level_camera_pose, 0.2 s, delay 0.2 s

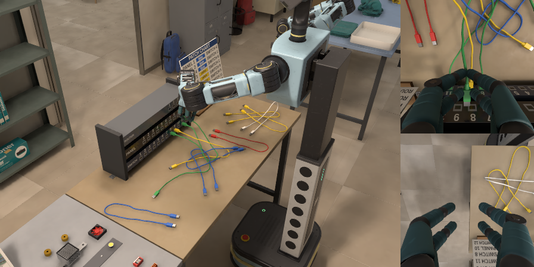R 426 983 1981, 0 100 0, -53 0 -85, 37, tips 19 -27 131, 19 27 131, -19 27 131, -19 -27 131. L -57 1069 1596, 0 100 0, -55 0 -83, 0, tips 18 5 132, 19 -8 132, -19 -12 130, -19 11 130. Base. Camera 1219, 0 59 81, 100 0 0
R606746745500600500447500415037t500500500i500500500m500500500r500500500 L486767649500600500445500417000t500500500i500500500m500500500r500500500 B500500500

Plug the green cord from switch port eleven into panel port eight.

R607746745500600500447500415038 L481770648500600500445500417000t500467475i500545460m500541467r500458466
